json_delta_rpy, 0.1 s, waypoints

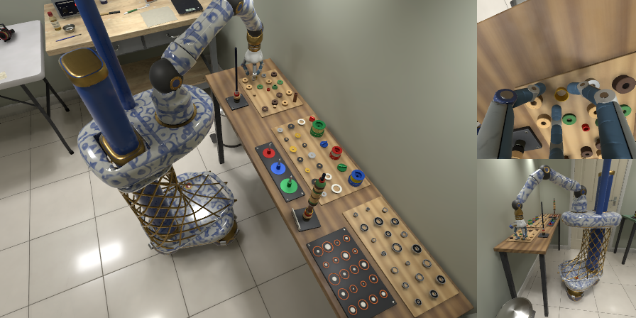R 582 144 814, -1 0 -100, 43 -90 -1, 41, tips 0 -28 146, 25 14 146, -24 14 147. Base. Camera -251 -774 1760, 37 46 -81, 77 -63 -1

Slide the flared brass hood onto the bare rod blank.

{"arm": {"position": {"x": 0.1, "y": -0.2, "z": -9.4}, "rotation": {"roll": 0.0, "pitch": -0.1, "yaw": 0.0}, "grip": 0.28, "thumb": {"thumb_x": 0.0, "thumb_y": 0.4, "thumb_z": 0.3}, "index": {"index_x": -0.2, "index_y": -0.2, "index_z": 0.1}, "middle": {"middle_x": 0.0, "middle_y": -0.1, "middle_z": 0.1}}, "base": {"forward": 0.0, "left": 0.1, "turn_left": 0.0}}
